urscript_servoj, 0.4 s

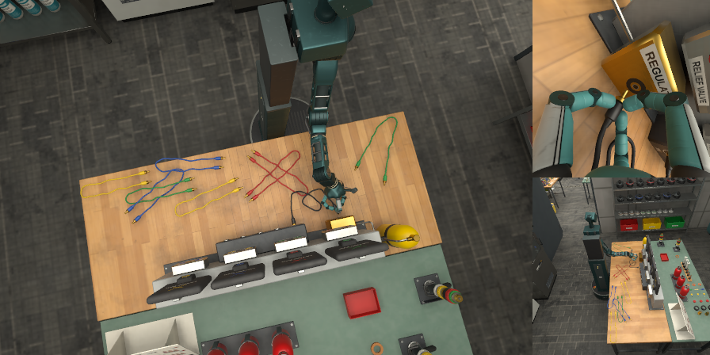R joints 100 22 77 40 -77 32, 69 -591 40, 0 -82 -57, -87 -28 41, 15, tips 0 -18 136, 10 6 132, -16 9 135. Torso joints 639. Base. Camera -273 -564 1482, 3 14 -99, 98 -21 0
servoj([1.7397, 0.3916, 1.3445, 0.6962, -1.3405, 0.5538])
rq_move(229)
set_thumb([0.000, -0.018, 0.136])
set_index([0.010, 0.006, 0.132])
set_middle([-0.016, 0.009, 0.135])
set_torso([0.639])
set_base([0.000, 0.000, 0.0000])

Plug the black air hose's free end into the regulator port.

servoj([1.6007, 0.3214, 1.4212, 0.4169, -1.0675, 0.7918])
rq_move(254)
set_thumb([0.000, -0.012, 0.132])
set_middle([-0.013, 0.004, 0.133])
